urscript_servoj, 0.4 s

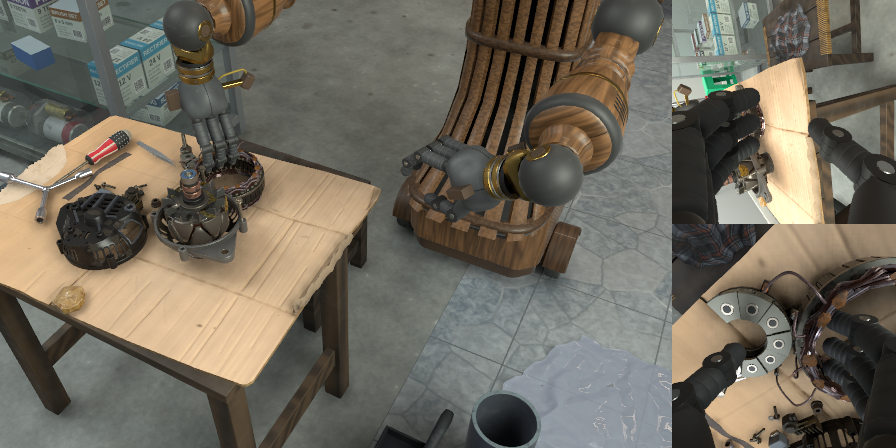R joints 18 18 77 17 -95 -63, 548 -381 549, 1 0 -100, 51 86 1, 63, tips 0 -41 145, 23 41 147, 0 40 146, -23 41 147. L joints 27 -3 60 52 -104 -104, 528 23 609, -30 -78 -54, 20 51 -84, 39, tips 0 29 145, 23 -28 146, 0 -28 147, -23 -28 146. Torso joints 583. Camera 1271 288 1242, -64 -37 -68, -48 88 -2
servoj([0.3131, 0.3151, 1.3398, 0.3033, -1.6551, -1.1056]) # right
rq_move(127) # right
set_thumb([0.000, -0.041, 0.145]) # right
set_index([0.023, 0.041, 0.147]) # right
set_middle([0.000, 0.040, 0.146]) # right
set_ring([-0.023, 0.041, 0.147]) # right
servoj([0.4627, -0.0553, 1.0443, 0.9061, -1.8125, -1.8212]) # left
rq_move(175) # left
set_thumb([0.000, 0.029, 0.145]) # left
set_index([0.023, -0.028, 0.146]) # left
set_middle([0.000, -0.028, 0.147]) # left
set_ring([-0.023, -0.028, 0.146]) # left
set_torso([0.583])

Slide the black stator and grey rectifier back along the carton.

servoj([0.2537, 0.3919, 1.5567, 0.3912, -1.7618, -1.0397]) # right
rq_move(84) # right
set_thumb([0.000, -0.054, 0.145]) # right
set_index([0.023, 0.053, 0.147]) # right
set_middle([0.000, 0.053, 0.146]) # right
set_ring([-0.023, 0.052, 0.147]) # right
servoj([0.4601, -0.0561, 1.0505, 0.9052, -1.8138, -1.8190]) # left
set_ring([-0.023, -0.027, 0.147]) # left
